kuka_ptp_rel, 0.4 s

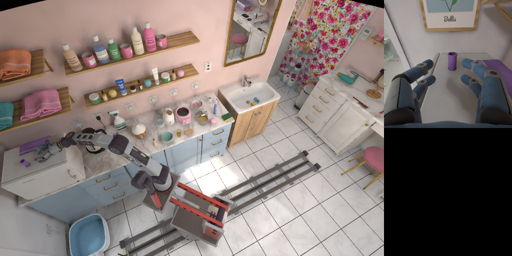R joints -10 29 75 92 41 -11, 1068 303 547, 61 78 -17, 79 -61 0, 54, tips 19 -35 147, 18 35 147, -18 35 147, -18 -35 147. Torso joints 313. Base. Camera -185 489 1765, 24 -55 -80, -92 -40 -1

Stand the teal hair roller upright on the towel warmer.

PTP_REL {A1 6.06, A2 -9.03, A3 9.68, A4 -6.57, A5 11.03, A6 1.03}
